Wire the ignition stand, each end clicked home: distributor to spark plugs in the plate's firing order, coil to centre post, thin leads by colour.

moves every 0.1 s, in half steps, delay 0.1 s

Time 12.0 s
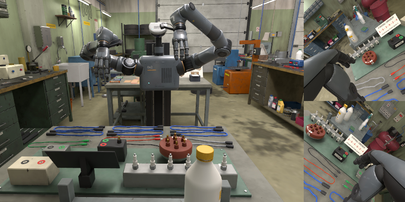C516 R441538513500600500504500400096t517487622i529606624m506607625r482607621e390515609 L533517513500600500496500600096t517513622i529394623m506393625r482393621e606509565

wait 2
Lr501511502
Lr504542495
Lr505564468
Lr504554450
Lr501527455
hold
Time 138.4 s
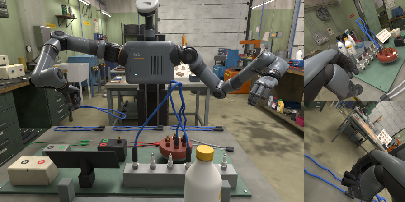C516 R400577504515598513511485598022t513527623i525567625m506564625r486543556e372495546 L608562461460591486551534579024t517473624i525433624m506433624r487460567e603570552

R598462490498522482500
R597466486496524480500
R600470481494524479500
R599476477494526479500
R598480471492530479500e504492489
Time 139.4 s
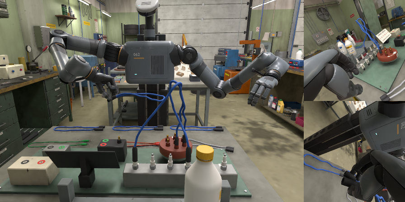C516 R453564492546588486551487585022t513527623i525567625m506564625r486543556e373494541 L608562461460591486551534579024t517473624i525433624m506433624r487460567e602570552

R578508455484532483500
R576510453483534485500
R574512454483534485500
R572516452483532487500
R571518450481532488500e511526457
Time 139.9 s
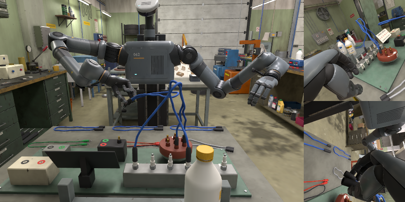C516 R474566479549578461572489569022t513527623i525567625m506564625r486543556e375498533 L608562461460591486551534579024t517473624i525433624m506433624r487460567e602570552

R569518449481534488500
R565522450481534490500
R561522450480532490500
R558522453480532490500
R554520456480534492500
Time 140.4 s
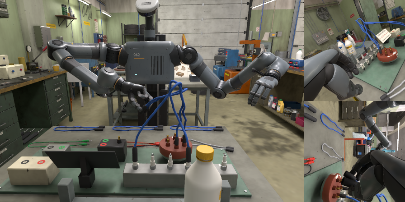C516 R493570465542565436588490547022t513527623i525567625m506564625r486543556e379510521 L608562461460591486551534579024t517473624i525433624m506433624r487460567e603570552

R550518457480534492500
R545518460478534492500
R541518463478534492500
R537518464478532494500
R536518466480532494500
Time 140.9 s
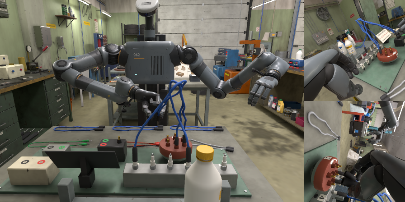C516 R506574454524549416597489521022t513527623i525567625m506564625r486543556e387535513 L608562461460591487551534579024t517473624i525433624m506433624r487460567e603570552

R532518467478532494500
R528516470479534496500
R525516472479534496500e566564494
R523516475477532497500
R519516476477530499500
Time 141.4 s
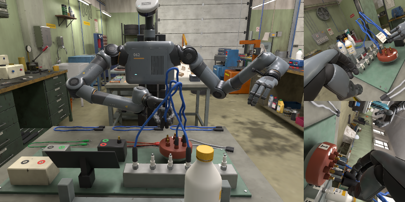C516 R514578445499532405599486494022t513527623i525567625m506564625r486543556e404555510 L608562461461591486551534579024t517473624i525433624m506433624r487460567e603570552

R515514476479530498500
R514512477479532498500
R512512479480530500500
R506512480484522501500
R500512482490514500500
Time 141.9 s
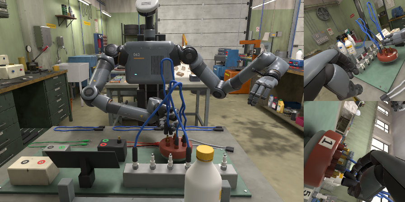C516 R517580438472513405593481470022t513527623i525567625m506564625r486543556e422567510 L608562461460591486551534579024t517473624i525433624m506433624r487460567e603570552

R498506488
hold
hold
R500500500
hold
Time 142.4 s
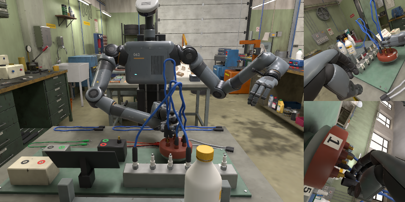C516 R517582435466509406591479465022t513527623i525567625m506564625r486543556e426568510 L608562461460591486551534579024t517473624i525433624m506433624r487460567e603570552

hold
hold
hold
hold
hold
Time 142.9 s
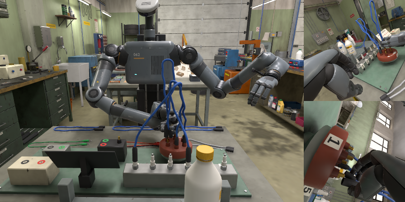C516 R517582435466509406591479465022t513527623i525567625m506564625r486543556e426568510 L608562461460591486551534579024t517473624i525433624m506433624r487460567e603570552

hold
hold
hold
hold
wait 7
R500502500504500499500
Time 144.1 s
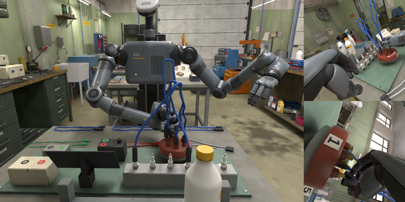C516 R517582435466509406591479465022t513527623i525567625m506564625r486543556e425568510 L608562461460591486551534579024t517473624i525433624m506433624r487460567e603570552

R500504500508500500500
R498504500512498500500
R498504500510498500500
R498508498506500501500
R498510498
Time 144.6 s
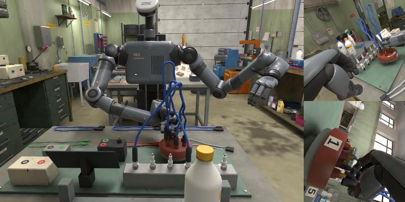C516 R517583435467516407592482464022t513527623i525567625m506564625r486543556e425568510 L608562461460591486551534579024t517473624i525433624m506433624r487460567e603570552

R500512500
R500514500
R498514498
R498514498t509537485
hold
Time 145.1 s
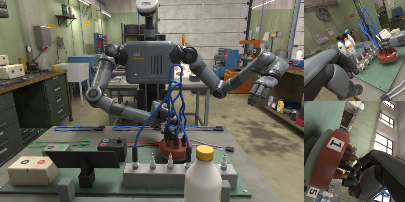C516 R517584435467515407592482464021t511528623i525567625m506564625r486543556e425569510 L608562462460591486551534579024t517473624i525433624m506433624r487460567e603570552

hold
hold
hold
hold
hold
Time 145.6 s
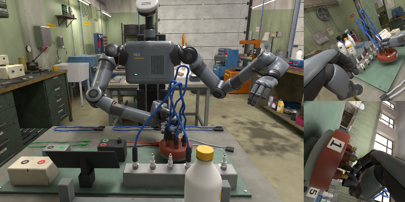C516 R517584435467515407592482464021t510528623i525567625m506565625r486543556e425569510 L608562462460591486551534579024t517473624i525433624m506433624r487460567e603570552

R498506498
R498500498e497494495
R498492498
R498488498
R498488500
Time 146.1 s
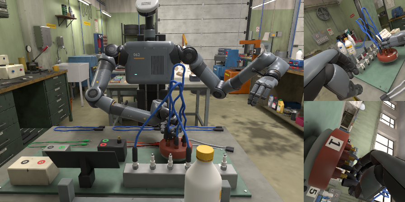C516 R517583435467516407592482464021t511528623i525567625m506565625r486543556e425568510 L608562461460591487551534579024t517473624i525433624m506433624r487460567e603570552

hold
hold
hold
hold
hold
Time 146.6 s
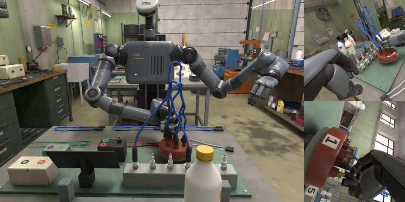C516 R517582435467516407592482464021t511528623i525567625m506565625r486543556e424568510 L608562461460591487551534579024t517473624i525433624m506433624r487460567e603570552

hold
hold
hold
hold
hold
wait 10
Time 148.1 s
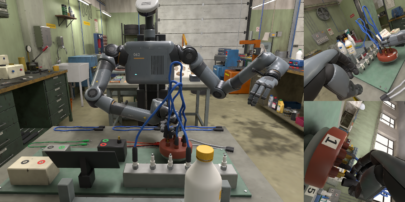C516 R517582435467516407592482464021t511528623i525567625m506565625r486543556e425568510 L608562461460591486551534579024t517473624i525433624m506433624r487460567e603570552

R500502498504498501500
R502506498509498502500
R500508498
R500510500502500500500
R500514500502500500500
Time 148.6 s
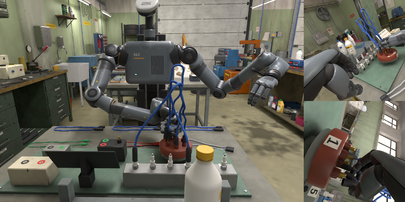C516 R517584435467520408592485464021t511528623i525567625m506565625r486543556e424567510 L608562461460591486551534579024t517473624i525433624m506433624r487460567e603570552

R500516500
hold
hold
hold
hold
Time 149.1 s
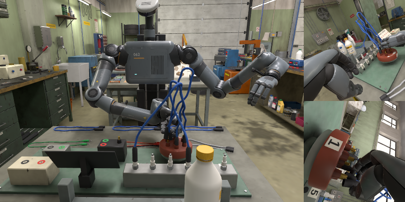C516 R517584435467519407592484464021t510528623i525567625m506565625r486543556e425568510 L608562462460591486551534579024t517473624i525433624m506433624r487460567e602570552

hold
hold
hold
R496508501
R496502501
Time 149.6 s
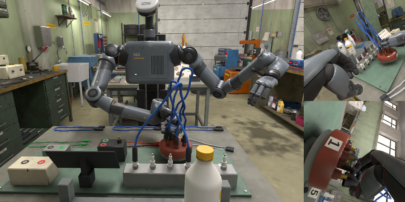C516 R517584435468519407592484464021t510528623i525567625m506565625r486543556e425568510 L608562462460591486551534579024t517473624i525433624m506433624r487460567e603570552

R498494500
R498490500
R498490500
R500494500
hold
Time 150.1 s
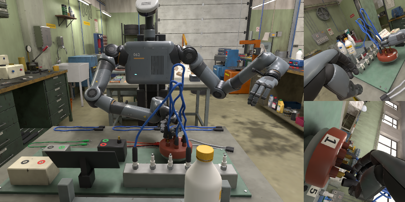C516 R517583435467520408592485464021t511528623i525567625m506565625r486543556e424568510 L608562461460591487551534579024t517473624i525433624m506433624r487460567e603570552

hold
hold
hold
hold
hold
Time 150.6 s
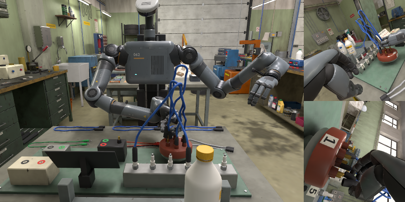C516 R517582435467520408592485464021t511528623i525567625m506565625r486543556e424568510 L608562461460591486551534579024t517473624i525433624m506433624r487460567e603570552

hold
hold
hold
hold
hold
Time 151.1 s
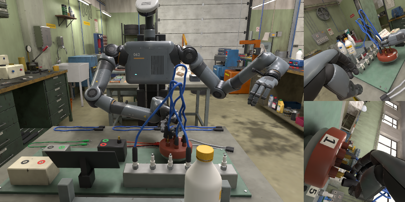C516 R517582435467520408592485464021t511528623i525567625m506565625r486543556e424568510 L608562461460591486551534579024t517473624i525433624m506433624r487460567e603570552

hold
hold
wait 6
R498500502
R499502506
R498506511502500502500
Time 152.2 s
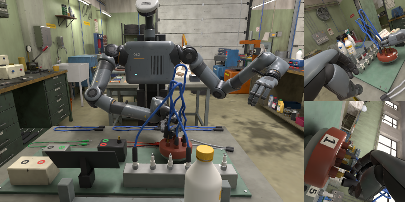C516 R517583435467520408592485464021t511528623i525567625m506565625r486543556e424568510 L608562461460591486551534579024t517473624i525433624m506433624r487460567e603570552

R500508508
R498510502
R500512500
R500512500
R498508498
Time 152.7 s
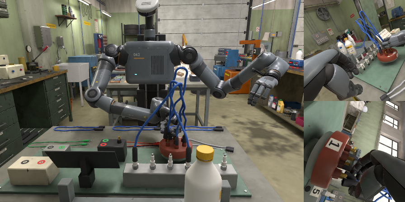C516 R517585436467521408592486464021t511528623i525567625m506565625r486543556e424568511 L608562461460591486551534579024t517473624i525433624m506433624r487460567e603570552

R498504498
hold
hold
hold
hold
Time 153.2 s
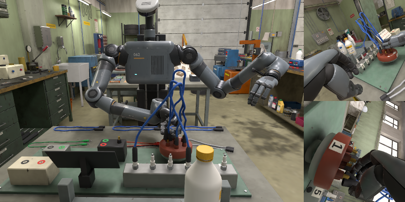C516 R517586436467521408592486464021t511528623i525567625m506565625r486543556e424569511 L608562461460591486551534579024t517473624i525433624m506433624r487460567e603570552

hold
hold
R498510498502500500500
R497522496504500501500
R497528496
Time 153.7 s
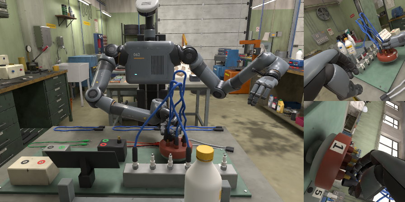C516 R517587436468522408592486464021t511528623i525567625m506565625r486543556e424569511 L608562461460591486551534579024t517473624i525433624m506433624r487460567e603570552

R495532495504500501500e500500498
R495532495
R492532493
hold
hold
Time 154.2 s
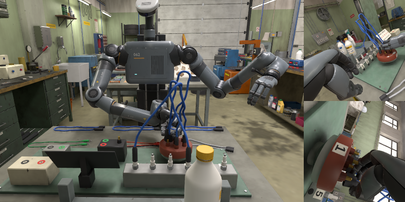C516 R518587436468521408592485465021t510528623i525567625m506566625r486543556e425569510 L608562462460591486551534579024t517473624i525433624m506433624r487460567e603570552

hold
hold
hold
hold
hold
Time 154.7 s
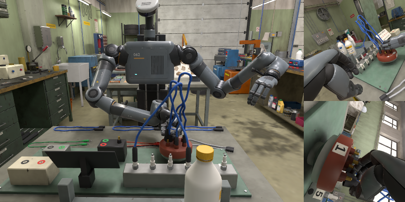C516 R518587436468521408592485465021t509529623i525567625m506566625r486543556e425569510 L608562462460591486551534579024t517473624i525433624m506433624r487460567e603570552

hold
hold
hold
hold
hold
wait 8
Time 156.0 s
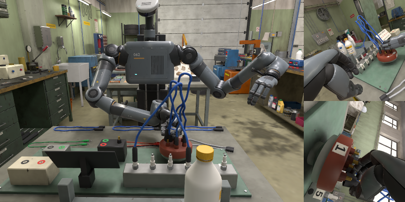C516 R517587436468521408592485465021t509529623i525567625m506566625r486543556e425569510 L608562462460591486551534579024t517473624i525433624m506433624r487460567e603570552

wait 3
R488530492510502498500
R486530491511502496500
R490530490513500501500
R496532489513500512500
R500534492507502515500
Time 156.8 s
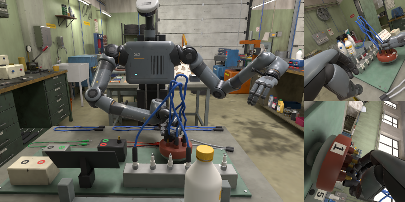C516 R517587436469525408592485464021t509529623i525567625m506566625r486543556e424569511 L608562462460591486551534579024t517473624i525433624m506433624r487460567e603570552

R500534498499502515500
R495534503495500507500
R491534504494500499500
R484532501498500492500
R483530495506502489500
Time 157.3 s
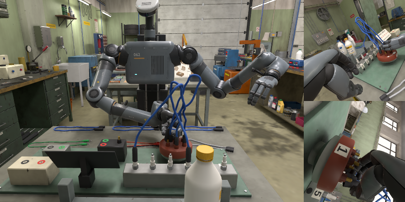C516 R518588437468517407593486465021t509529622i525567625m506566625r486543556e425569510 L608562462460591486551534579024t517473624i525433624m506433624r487460567e603570552

R488530490514502497500m500480492
R494530489516500507500
hold
hold
R492532493507502505500
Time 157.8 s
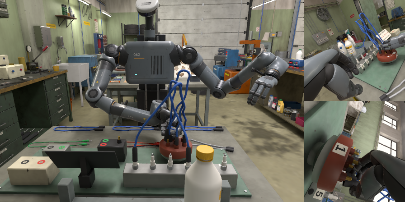C516 R517587437468521407592485465021t509529623i525568625m506566625r486543556e425569511 L608562462460591486551534579024t517473624i525433624m506433624r487460567e603570552

R492532493
hold
hold
hold
hold
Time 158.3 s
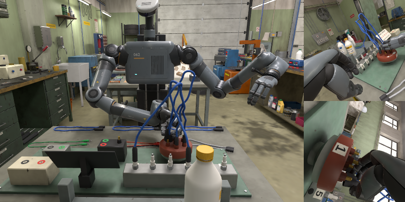C516 R517587437468521408592485465021t509529623i525568625m506566625r486543556e425569511 L608562462460591486551534579024t517473624i525433624m506433624r487460567e603570552

hold
hold
hold
hold
hold
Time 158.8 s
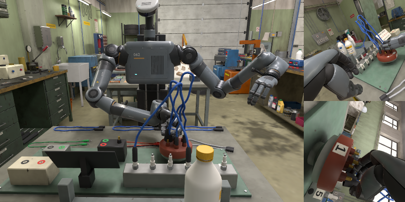C516 R518587437468521408592485465021t509529623i525568625m506566625r486543556e425569511 L608562462460591486551534579024t517473624i525433624m506433624r487460567e603570552

hold
hold
hold
hold
hold
hold
